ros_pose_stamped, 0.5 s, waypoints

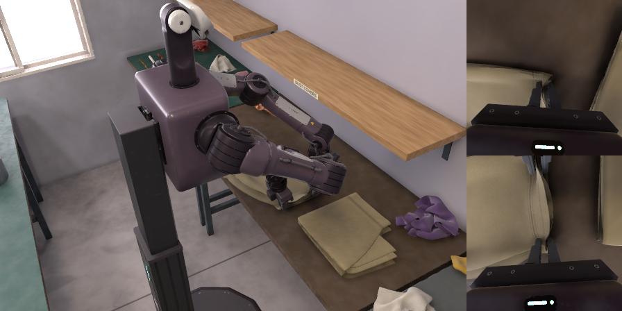R 380 34 18, 23 12 -97, 2 -99 -12, 12. L 522 36 17, 1 12 -99, 0 -99 -12, 11. Base. Camera -278 -1021 1176, 33 73 -59, 89 -45 -7
right_pose: {position: {x: 0.3801, y: 0.0336, z: 0.0177}, orientation: {x: -0.991, y: -0.005, z: -0.115, w: 0.061}}
right_gripper: {position: 0.0117}
left_pose: {position: {x: 0.5217, y: 0.0357, z: 0.0169}, orientation: {x: -0.998, y: 0.001, z: -0.003, w: 0.062}}
left_gripper: {position: 0.0113}
base: {forward: 0.0000, left: 0.0000, turn_left: 0.000}

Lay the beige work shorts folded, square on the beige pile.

right_pose: {position: {x: 0.3802, y: 0.0426, z: 0.0157}, orientation: {x: -0.991, y: -0.009, z: -0.116, w: 0.062}}
right_gripper: {position: 0.0067}
left_pose: {position: {x: 0.5208, y: 0.0428, z: 0.0149}, orientation: {x: -0.998, y: 0.002, z: -0.001, w: 0.062}}
left_gripper: {position: 0.0074}
base: {forward: 0.0005, left: 0.0009, turn_left: 0.000}
